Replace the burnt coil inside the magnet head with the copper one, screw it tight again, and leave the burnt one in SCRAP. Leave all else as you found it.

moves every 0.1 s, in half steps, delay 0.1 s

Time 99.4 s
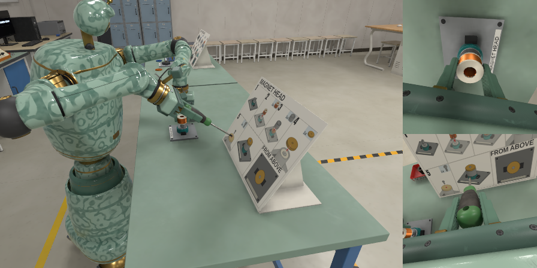C528 R495583434576561522520509403032e391558385 L476622508500600500400500504041e474556580

L498508501
L500510502
L500510502
L500508502
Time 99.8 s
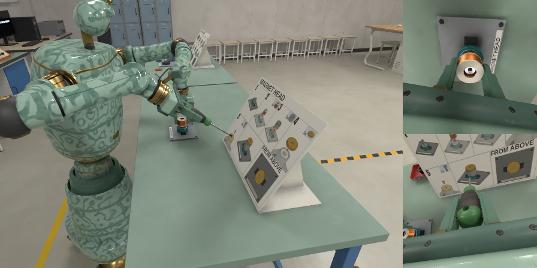C528 R495583434576561522520509403032e391558385 L476625508500600500400500504041e474557580

L498508501500500498521
L498508501
hold
L500500500
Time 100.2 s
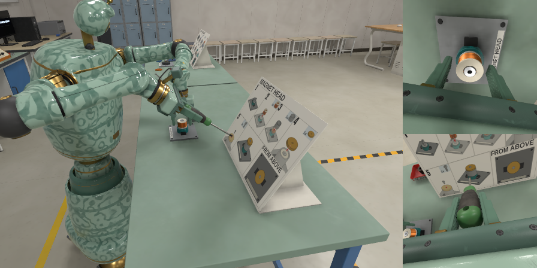C528 R495582434576561522520509403032e391558385 L476627508501600500400501504062e474558580

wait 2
L498496500
L498480500
L500460502
L502444507
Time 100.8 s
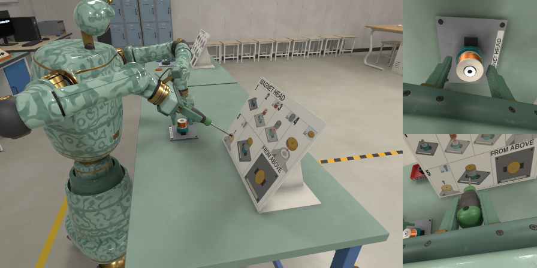C528 R495583434576561522520509403032e391558385 L476625508501600500400501504062e474557580

L504440515500500500503
L514460545
L524484572500500502503
L530500588
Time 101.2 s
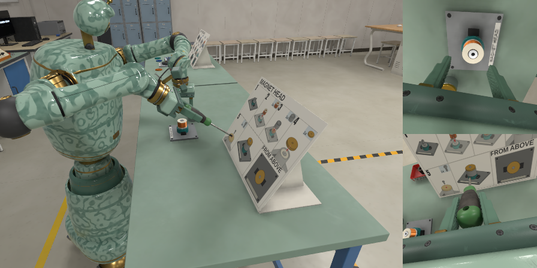C528 R495582434576561522520510403032e391558385 L478614513501600500400501504065e472551585

L530506590502500500503
L527506585502500500500
L524506578
L520504561
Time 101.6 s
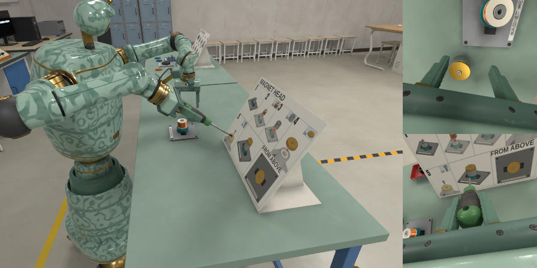C528 R495583434576561522520509403032e391558385 L484615532500600499400500504071e469553603

L515502541
L507500520
L501500506
hold
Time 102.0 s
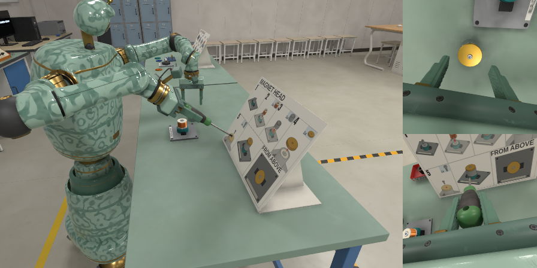C528 R495582434576561522520509403032e391558385 L488616541500600500400500504071e467555611

hold
L500520500
L498544500
L498556500
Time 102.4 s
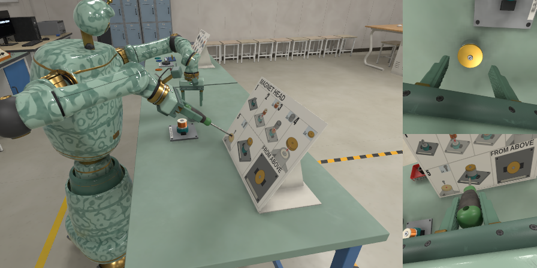C528 R495582434576561522520509403032e391558385 L488619541500600500400500504071e467556611

L498556500
L498550500
L500540502
L500524502
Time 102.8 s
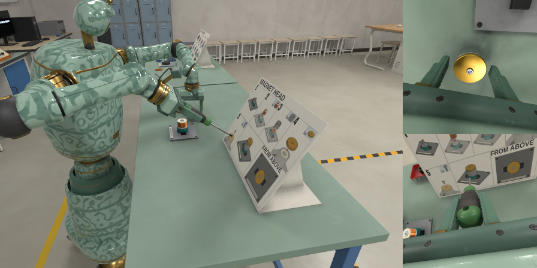C528 R495582434576561522520509403032e391558385 L488631541500600500400500504071e468563610

L498512501
hold
hold
L500498500500500500460
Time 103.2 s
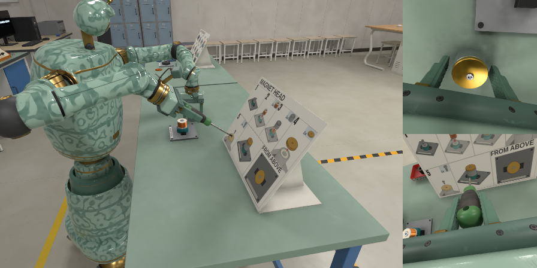C528 R495582434576561522520509403032e391558385 L488633541500600500400500504071e468566610

L500498500500500500460
L498500500500500500460
L498500500500500500490
L498500500500500500490
L498500500500500500490
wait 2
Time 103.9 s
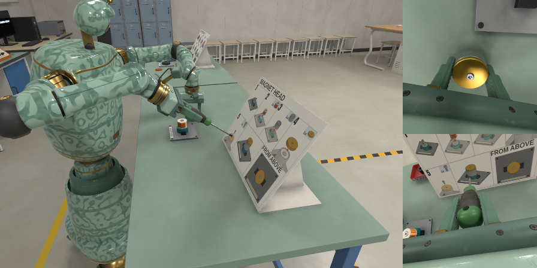C528 R495582435576561522520509403032e391558385 L488633541500600500400500504052e468565610

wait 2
L500478500
L500456500
L500434500
L499422498
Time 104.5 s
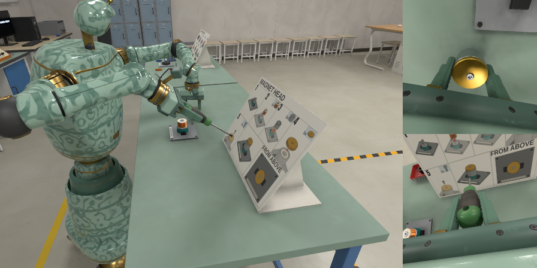C528 R495583434576561522520509403032e391558385 L488627541500600500400500504052e468563610

L494422484
L486432464
L478458437
L471484417
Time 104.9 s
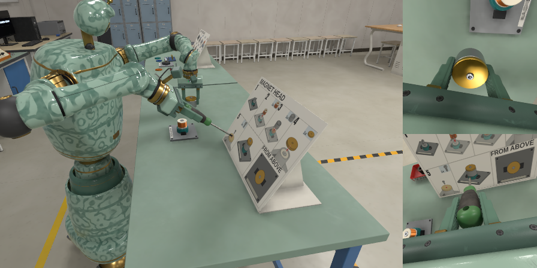C528 R495582435576561522520509403032e391558385 L486612536500600500400500504052e468553607

L467496409
L467498409
L470502419
L475506432
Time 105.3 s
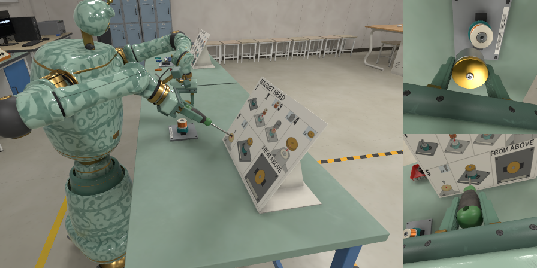C528 R495583434576561522520509403032e391558385 L479612516500600501400500504052e472550590

L484514457
L492520482
L497514497
hold
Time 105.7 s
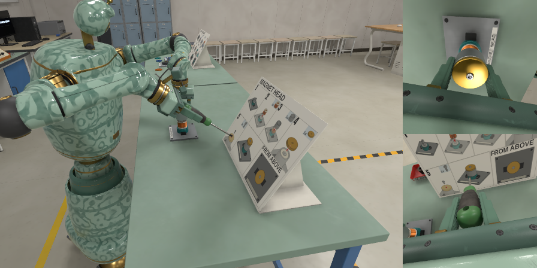C528 R495583434576561522520509403032e391558385 L476616508500600500400500504052e473551580

hold
hold
L500498500
L500500500
L500504500
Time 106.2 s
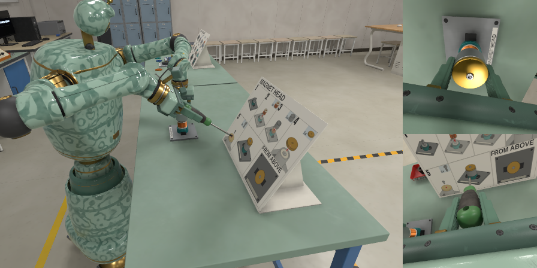C528 R495583434576561522520509403032e391558385 L476616508500600500400500504052e473552580

L498508500
L498508500
L498508501
L498508501
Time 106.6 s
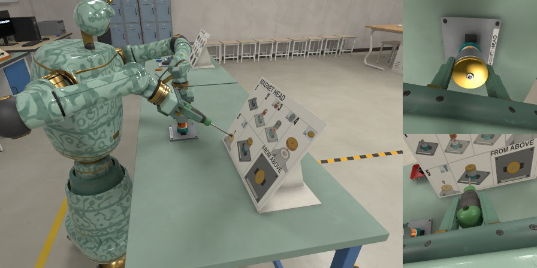C528 R495583434576561522520509403032e391558385 L476618508500600500400500504052e473553580

L498510501
L500508500
L500508500
L498508500
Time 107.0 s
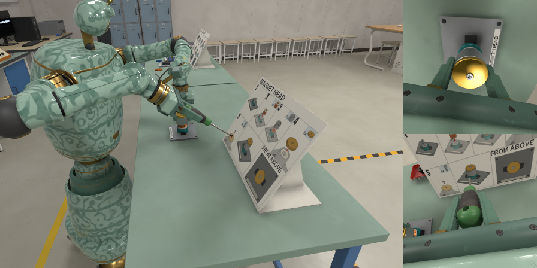C528 R495583434576561522520509403032e391558385 L476621508500600500400500504052e473555580

L498508501
L498508501
L498508501
L498508500
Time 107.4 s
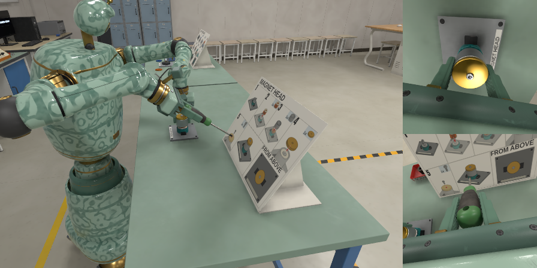C528 R495583434576561522520509403032e391558385 L476624508500600500400500504052e474556580

L500508500
L500508500
L498508501500502498520
L498504501
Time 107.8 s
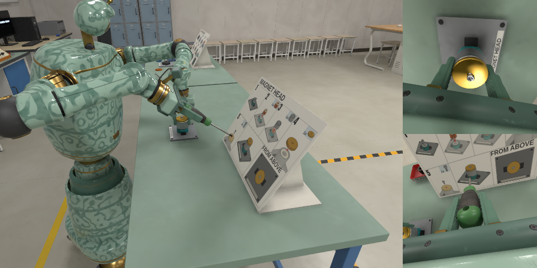C528 R495582435576561522520509403032e391558385 L476626508500600500400500504053e474558580

L500502500500500500500
hold
L498498501
L498498501
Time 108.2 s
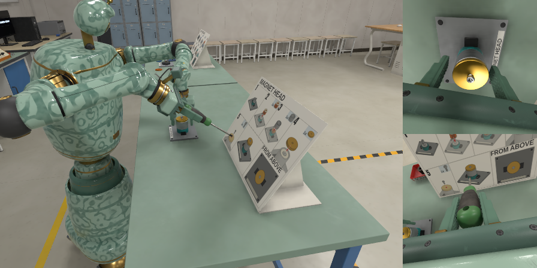C528 R495583434576561522520509403032e391558385 L476626508500600500400500504072e474558579

hold
hold
L500480500
R497498503 L500458500
R493496521499500506500 L498440501498500500500
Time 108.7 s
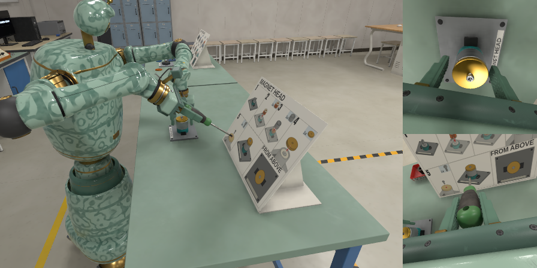C528 R495583434576561522520509403032e391558385 L476625508500600500400500505072e474557580

R489494545496502516500 L497432505494500501500
R484492572494504523500e555452528 L500434516483500502500
R483490588495504530500e570438542 L502442527473500502500
R478488600494506534500 L499450537463500501500
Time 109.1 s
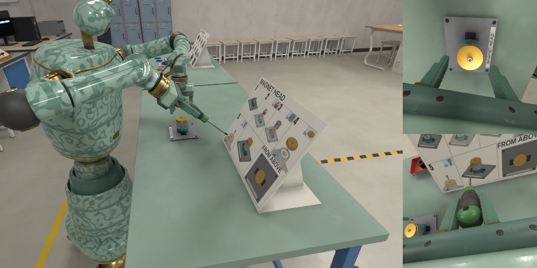C528 R493582443569569519518509402032e398552388 L476611509500600494400500504072e472550585

R477488603491506535500 L499456539458500504500
R475488603492504533500 L498454541456500504500
R475488601494504534500 L498454541456500504500
R476486599494506534500 L498452541456500502500
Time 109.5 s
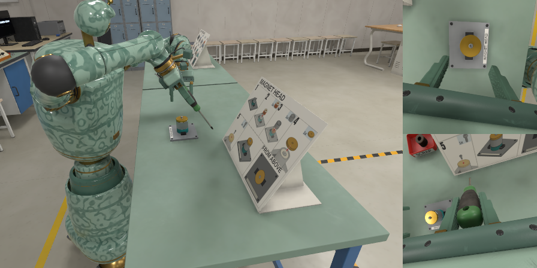C528 R488580465550586512512507401032e415538402 L476601518499593464400500504072e468556609

R475488601494506534500 L498452541456500502500
R477486602494504534500 L499456539460502503500
R476486599494504534500 L498460533464502504500
R475488595494504532500 L500470525473500502500
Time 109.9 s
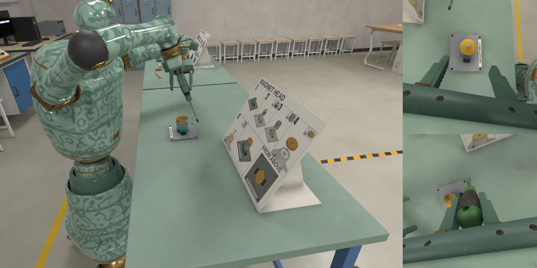C528 R482577487526597506506504400032e429529423 L476591527497577437400501505072e457565629

R478488589495504530500 L500480516481500502500
R484488572494504523500 L498490508
R488492549496502516500
R490496522
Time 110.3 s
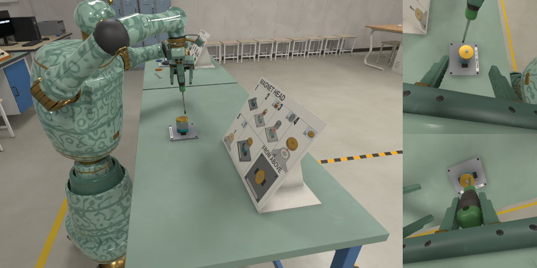C528 R478575507503600500502500400032e436525446 L476586531497567426400500505072e451568636

L499498498
hold
hold
hold
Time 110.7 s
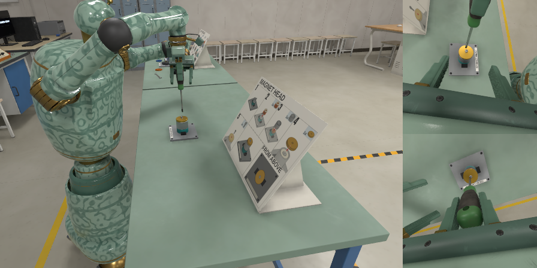C528 R477575509500600500502500400032e437525449 L476586531496567426400500505072e451568636

hold
R499498498
hold
hold
hold
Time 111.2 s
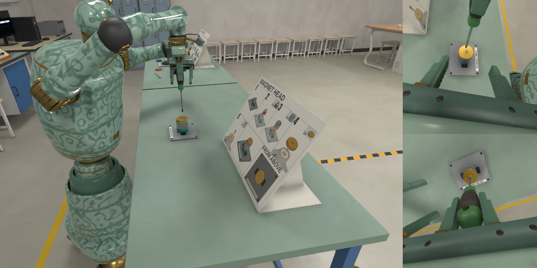C528 R477575509500600500502500400032e437525449 L476586531496567426400500505072e451568636

R496504499
R492510498
R492514498
R494514499
R496512499
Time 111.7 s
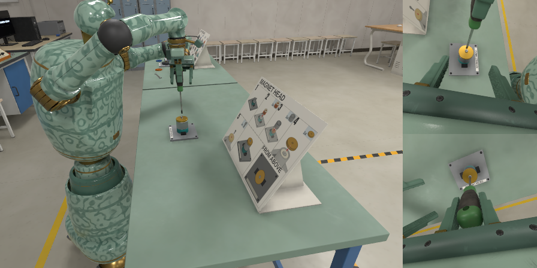C528 R476577509501600500502500400032e437526448 L476586531496567426400500505072e451568636

R498510500
R498508500
R498508500
R500506500
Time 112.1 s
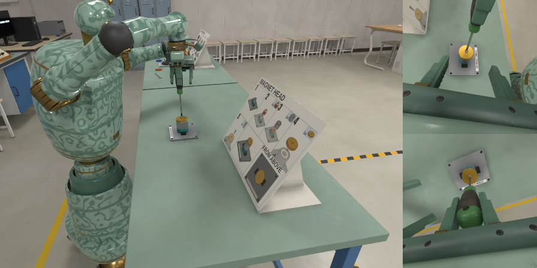C528 R475579509500600500502500400032e438527447 L476586531496567426400500505072e451568636

hold
R498502500
hold
R502502500500508502500
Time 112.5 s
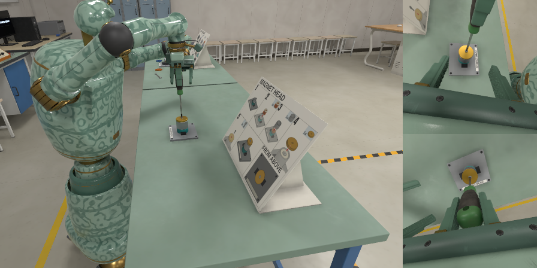C528 R475580509501600500502500400032e438527447 L476586531496567426400500505072e451568636

R502502500500542502500
R500502500500578500500
R496502499500594498500
R496502499500598498500
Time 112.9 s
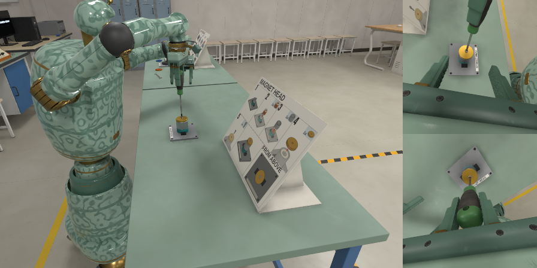C528 R476580509500600500464500407032e438528447 L476586531496567426400500505072e451568636

R500502500500600500500
R500502498502600500500
R500502500500600500500
R498502501500600498500
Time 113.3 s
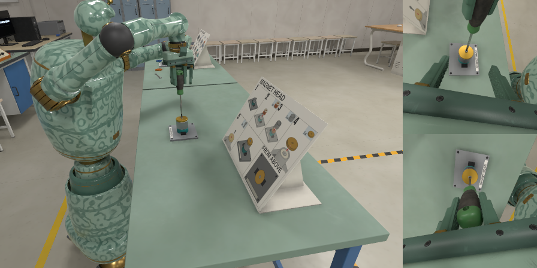C528 R476580509500600500410500457032e438528447 L476586531496567426400500505072e451568636

R498504501500600498500
R498504501500600498500
R502504499502600500500
R502502499502598500500
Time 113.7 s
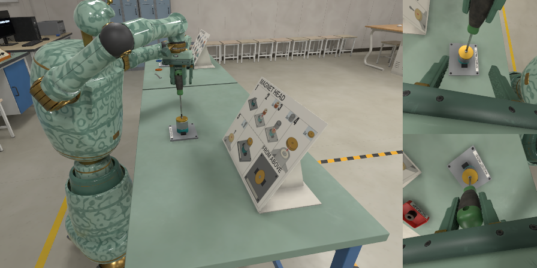C528 R475580509500600500405500530032e438528447 L476586531496567426400500505072e451568636

R498502500500600498500
R499502504499592498500
R498502500500558498500
hold
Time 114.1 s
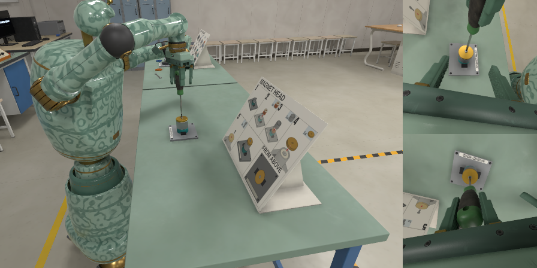C528 R475580509500600500445500583032e439528447 L476586531496567426400500505072e451568636

hold
hold
R501502504498542500500
R502502500500584500500
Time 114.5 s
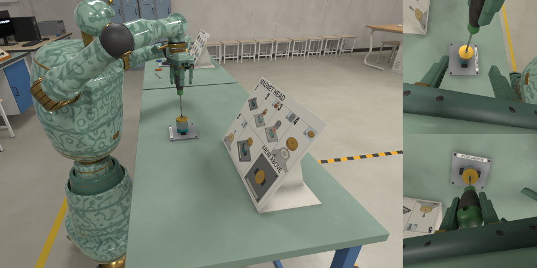C528 R475580509500600500452500588032e438528446 L476586531496567426400500505072e451568636

R500502502500598498500
R500502502500598498500
R500502502500598498500
R502502500500598500500
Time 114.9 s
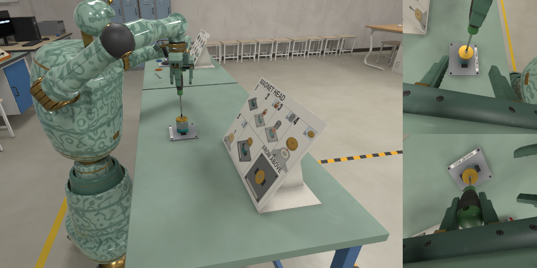C528 R475580509500600500523500597032e439529447 L476586531496567426400500505072e451568636

R502502500500598500500e500498502
R500502502500600498500
R500502500500600498500
R500502500500598498500
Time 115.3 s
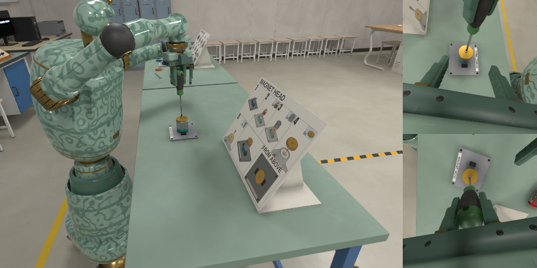C528 R475580509500600500583500555032e439528447 L476586531496567426400500505072e451568636

R502502500500598500500
R502502500500598500500
R498502500500598498500
R498502500500590498500
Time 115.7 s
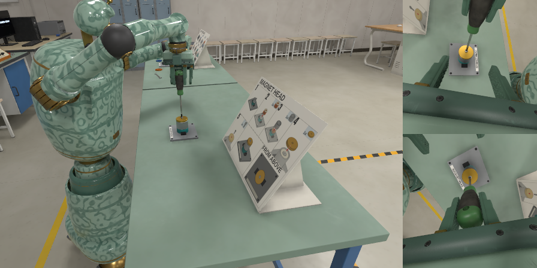C528 R476580509500600500599500484032e439529447 L476586531496567426400500505072e451568636

R500496500500556500500
R500490500500514500500
R500490500500460500500
R498494500500418500500
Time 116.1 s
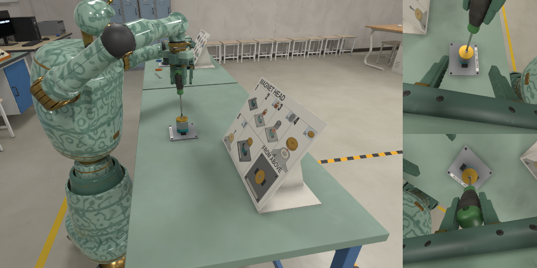C528 R476579509500600500590500457032e439529447 L476586531496567426400500505072e451568636

R498498500500400500500
R498498500500396500500
R498498500500396500500
R498498500500398500500
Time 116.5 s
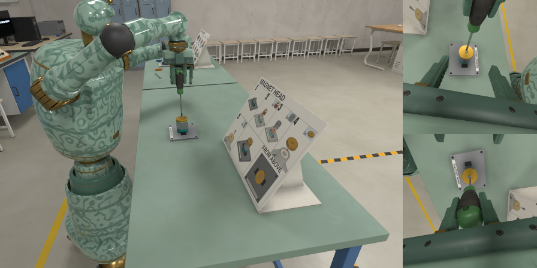C528 R476579509500600500595500530032e438528447 L476586531496567426400500505072e451568636

R498498501498398500500
R498498501498398500500
R498498500500396500500
R496498499500396500500
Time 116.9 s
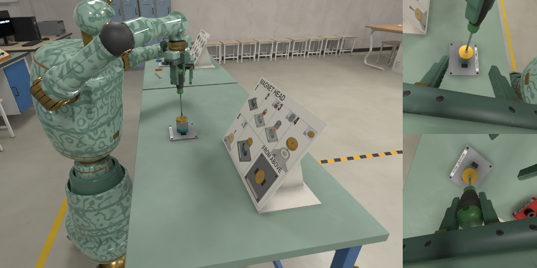C528 R475579509500600500546500589032e438527447 L476586531496567426400500505072e451568636

R496500499500398500500
R498500500500396500500
R499498498500396500500
R499498498500396500500
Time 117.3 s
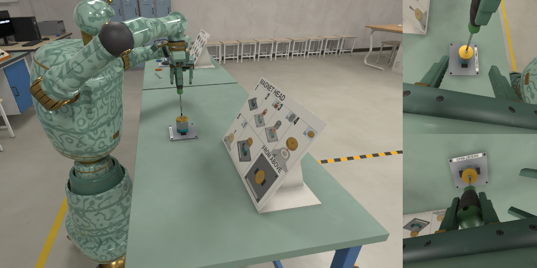C528 R475579509500600500470500595032e438527447 L476586531496567426400500505072e451568636

R502498499500398502500
R502498499500398502500
R500498500500398500500
R496498499500396498500
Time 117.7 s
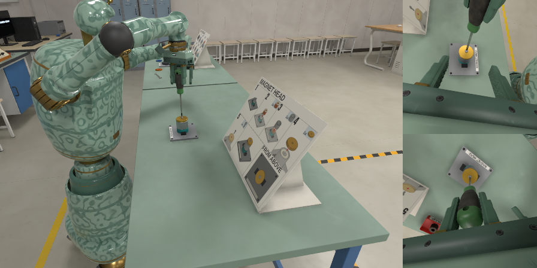C528 R476579509500600500411499546032e438527447 L476586531496567426400500505072e451568636

R498498500500398500500
R500498498500396500500
R500500498500396500500
R498500501498396500500
